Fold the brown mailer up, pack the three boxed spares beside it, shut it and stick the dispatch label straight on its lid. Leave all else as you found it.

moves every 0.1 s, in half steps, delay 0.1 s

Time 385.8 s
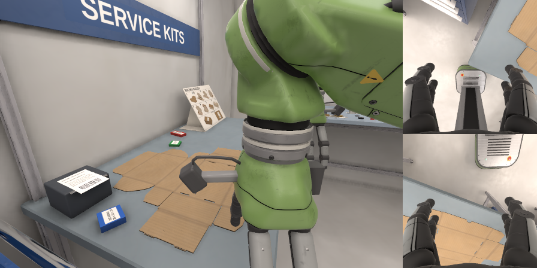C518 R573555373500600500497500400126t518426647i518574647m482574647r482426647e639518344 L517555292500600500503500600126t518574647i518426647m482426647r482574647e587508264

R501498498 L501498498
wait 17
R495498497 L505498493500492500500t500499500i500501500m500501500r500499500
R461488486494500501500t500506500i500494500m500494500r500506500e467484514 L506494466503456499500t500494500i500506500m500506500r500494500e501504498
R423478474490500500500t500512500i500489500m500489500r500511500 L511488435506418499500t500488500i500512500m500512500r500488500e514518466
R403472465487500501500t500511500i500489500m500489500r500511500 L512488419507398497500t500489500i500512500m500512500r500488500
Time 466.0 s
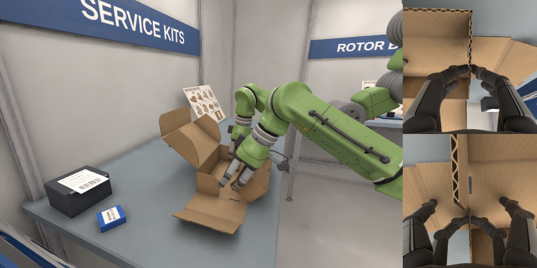C518 R535582419488599504459499409116t518432646i518564648m482506641r482493642e615534398 L519571362457589518460500408000t517506646i518492643m482469646r482531647e601545306

L473544511489500473500
L480542508491500477500
L488538504495500487500
L494536501497500493500
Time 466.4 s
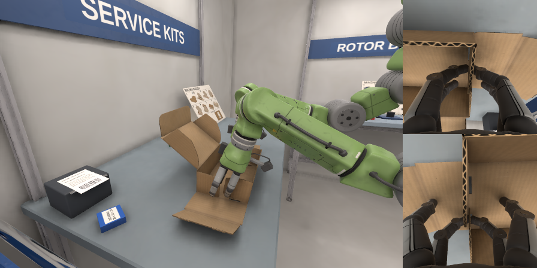C518 R535582419489599503460498409116t518432646i518564648m482506641r482493642e615534398 L514579364473596511461500408000t517505646i518492643m482469646r482531647e590542313

L500532500
L500538500t502503501
R504530498505498493500 L502540501t503505502
Lt504506504
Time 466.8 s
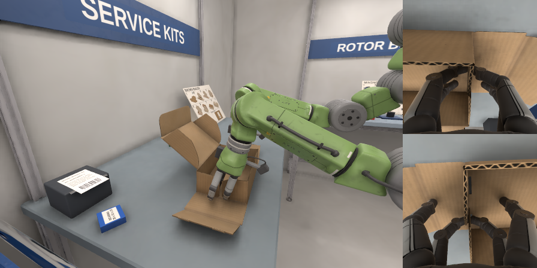C518 R536582418488599504459499409116t518432646i518564648m482506641r482493642e615534398 L513581364475596510460500408000t517504644i518491643m482469646r482531647e588542314

Lt504503504
Lt504499503
Lt504497503m500509500r500491500
Lt503496503m500510500r500489500
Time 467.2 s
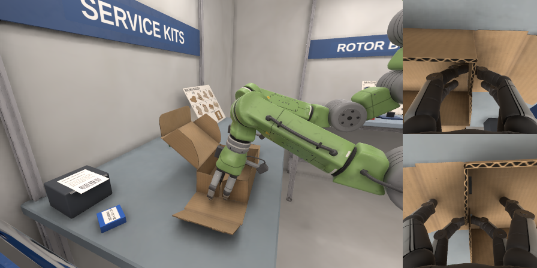C518 R536582419488599504459499409117t518432646i518564648m482506641r482493642e615534398 L513581365475596510460499408000t519505644i518492643m482469646r482531647e588542315

Lt502497503m500513498r500487498
Lt501499503m500513496r500487496
Lt500502503m500513496r500487496
Lt500504502m500511497r500489497
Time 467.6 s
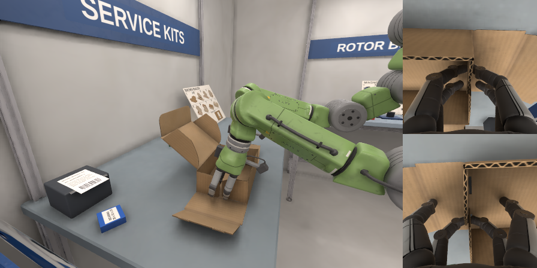C518 R536582418488599504459499409117t518432646i518564648m482506641r482493642e615534398 L513581364475596510460499408000t519504646i518490644m482482645r482518645e588542315

Lt500507502m500510498r500490498
Lt500508501m500509497r500490497
hold
Lt501502502m500510497r500490497
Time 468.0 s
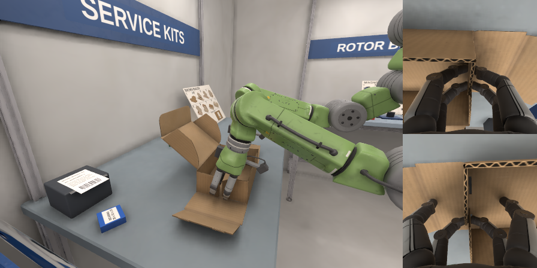C518 R536582419488599504459499409117t518432646i518564648m482506641r482493642e615534398 L513581364475596510460499408000t518505644i518491643m482494642r482509643e588542315

Lt501501504
Lt502498504
Lt502496503m500511495r500490496
R504528498t500513500i500501498m500510505r500492504 Lt502496503m500513493
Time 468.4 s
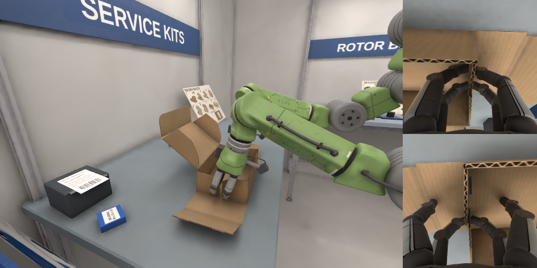C518 R536582419488599504459499409117t518432646i518564648m482506641r482493642e615534398 L513581364475596510461499408000t518505645i518492643m482494643r482509643e588542315

R504526498t500521500i500496498 Lt502498503m500513493
R501522498t500523501i500491499
R499516497t500521501i500486501
R498512499t500518501i500484502
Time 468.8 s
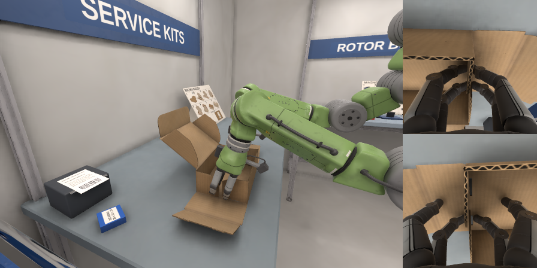C518 R536582418490599505459500409101t518448646i518565645m482515646r482486646e615534398 L513581364475596510460499408000t519504647i518490644m482495642r482509644e588542315

R499510502i500484502
R498508503t500512499i500485501
R498504503t500512500i500486501
R498494503502500501500t500512500i500486501
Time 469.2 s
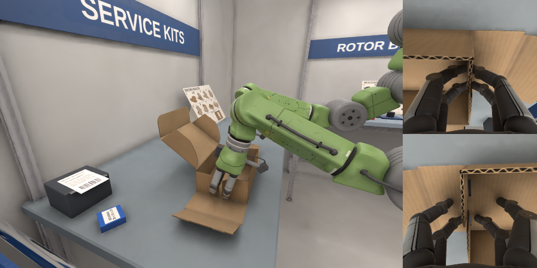C518 R536582418491599505460501408076t518464647i518556646m482516646r482485646e615533397 L513581364475596510460499408000t519503647i518490644m482495642r482509644e588542315

R498458503505500511500t500507500i500487500
R499418504506498519500t500505500i500488500
R505410513502490508500t500503500i500488500
R511424534499480494500i500488500
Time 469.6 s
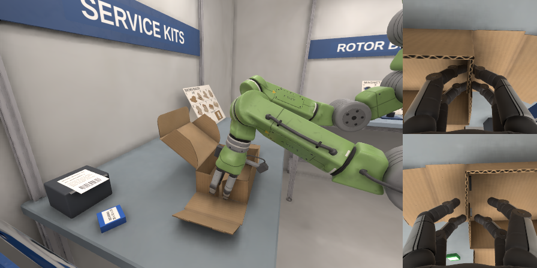C518 R537569418482598508461500408046t518476647i518538646m482516646r482485646e618531397 L513581364475596510460499408000t519504647i518490644m482495642r482509644e588542315

R517450565497454486500i500488500
R525474592498430484500i500490500m500507500r500492500
R527494606499416487500
R527508606498412492500r500494500
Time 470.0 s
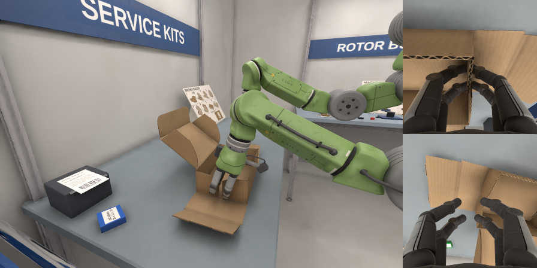C518 R542560430487599502491501400033t518477647i518526647m482517646r482484646e616524403 L513581364475596510460499408000t519503647i518490644m482495642r482509644e588542315

R527520603499408494500
R526530600499406497500
R522542592498406499500
R518552580497412501500
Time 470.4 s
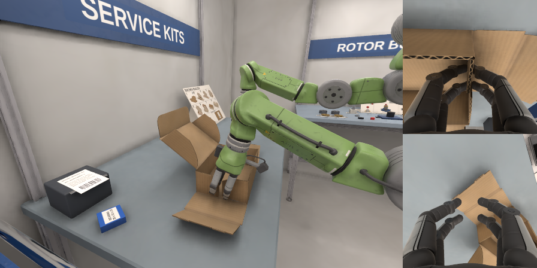C518 R548563452493600493556499417029t518477647i518523647m482523646r482478646e614517414 L513581364475596510460499408000t519504647i518490644m482495642r482509644e588542315

R508572556494428508500
R498586528492450512500
R492572502494474508500
R487540484
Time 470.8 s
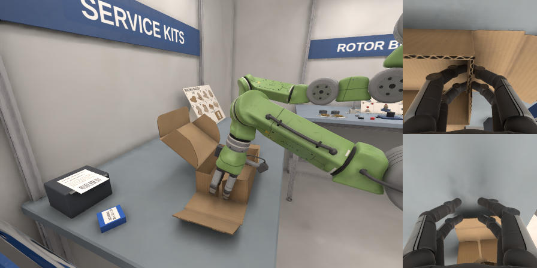C518 R551576463494599485590499457029t518477647i518522647m482523646r482478646e612517422 L513581364475596510460499408000t519504647i518490644m482495642r482509644e588542315

R482486473
R479442466e499476480 Le514514490
R474422453
R468424440
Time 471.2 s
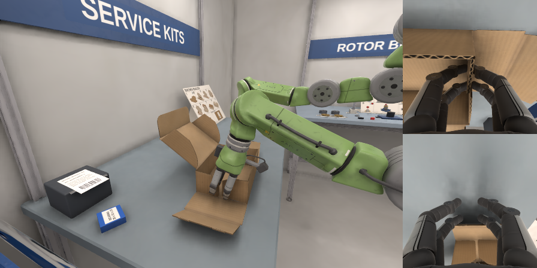C518 R548572458492598484592501460029t518477647i518522647m482523646r482478646e612515419 L513581364475596510460499408000t519504647i518490644m482495642r482509644e587542315

R468444440
R470464448
R472474452r500499501
R474476453
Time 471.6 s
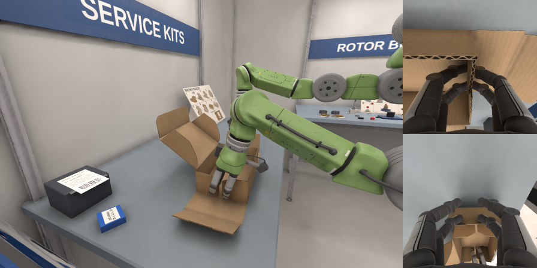C518 R544561447492599485592501460029t518477647i518522647m482523646r482478646e611512415 L513581364475596510460499408000t519504647i518490644m482495642r482509644e587542315

R476482457m500499501
R483494472
R500524514
R518556556
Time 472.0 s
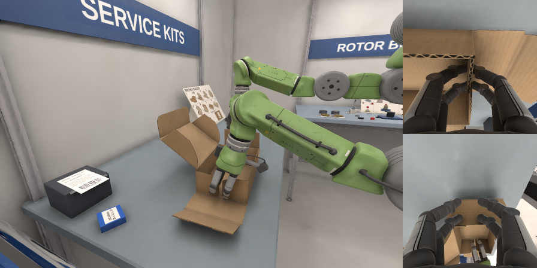C518 R540557438492599485592501460029t518477647i518522647m482522647r482477647e610511411 L513581364475596510460499408000t519504647i518490644m482495642r482509644e587542315

R518586556
R509600533
R501594513r500500499
R496572502m500501500
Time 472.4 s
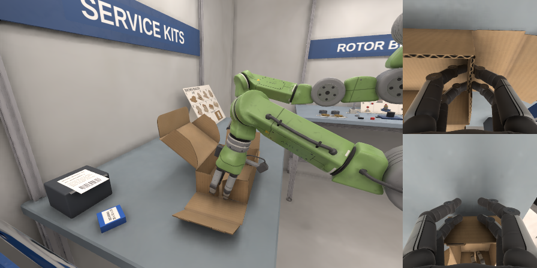C518 R544572447493598483592500460029t518477647i518522647m482522647r482477647e611517415 L513581364475596510460499408000t519504647i518490644m482495642r482509644e588542315

R493542493
R489514488503500502500
R485488483507500514500m500500499
R485472480512500528500r500501500
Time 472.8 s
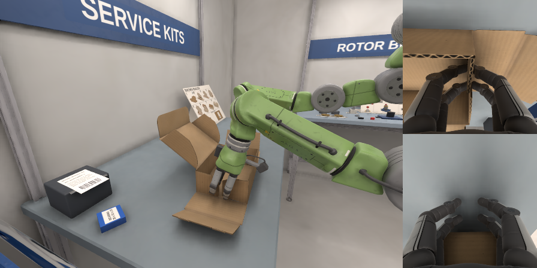C518 R543582446492598484592501460029t518477647i518522647m482523647r482477646e612522414 L513581364475596510460499408000t519504647i518490644m482495642r482509644e588542315

R486464478518500537500
R484460474525500541500
R481464468527502542500r500500501
R480470465528504544500
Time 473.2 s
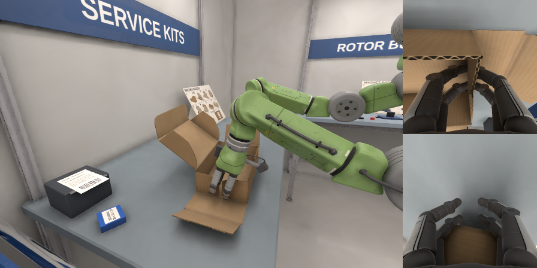C518 R540574441468595497588529462029t518477647i518522647m482522646r482477646e624529404 L513581364475596510460499408000t519504647i518490644m482495642r482509644e587542315

R478478461528506544500
R479486457531506543500
R480492455532506539500r500502499
R479496457537500530500
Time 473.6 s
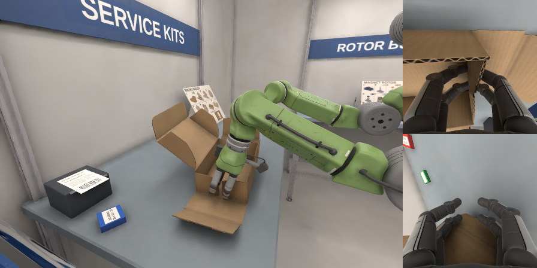C518 R536567433440578518572562469029t518477647i518522647m482523646r482476647e641537393 L513581364475596510460499408000t519504647i518490644m482495642r482509644e587542315

R476496464550474508500r500502499
R478496473565446483500
R480500479571434471500e498486499 Le514514490
R483512472570432465500
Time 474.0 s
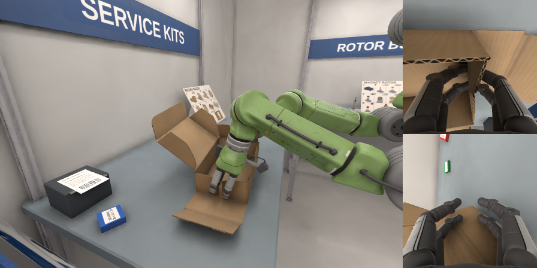C518 R532563427430563532568573506029t518477647i518522647m482523646r482477647e649539389 L513581364475596510460499408000t519504647i518490644m482495642r482509644e587542315

R485526458572432462500 Le513502492
R486538447573430460500 Lt498499495
R482536452576428463500r500485505 Lt497499496
R483548464568434464500r500476508 Lt497498494
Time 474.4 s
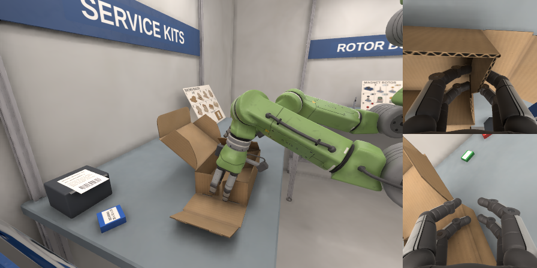C518 R530563424429562532563536569029t518477647i518522647m482523646r482497639e648536390 L514581365475596508460498408000t519512650i518497641m482496642r482510644e587542315

R486566481543460476500r500468511 Lt498488492
R489582495516486491500r500461513 Lt499484492
R489592502503498499500r500454516
R488600507500500500500r500447518
